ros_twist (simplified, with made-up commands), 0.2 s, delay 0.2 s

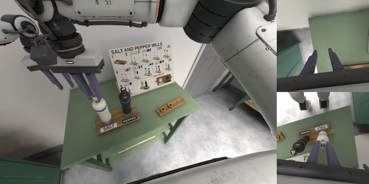R 408 96 207, 0 -1 -100, 23 97 -1, 23. L 580 280 142, 0 0 -100, 21 -98 0, 40. Base. Camera 148 -17 470, 68 -14 -72, -21 -98 0

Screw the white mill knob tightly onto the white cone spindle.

right_twist: {linear: {x: 0.000, y: 0.005, z: -0.001}, angular: {x: -0.03, y: 0.01, z: -2.03}}
right_gripper: {position: 0.018}
left_twist: {linear: {x: 0.000, y: 0.000, z: 0.000}, angular: {x: 0.00, y: 0.00, z: 0.00}}
left_gripper: {position: 0.040}
cmd_vel: {linear: {x: 0.000, y: 0.000}, angular: {z: 0.00}}
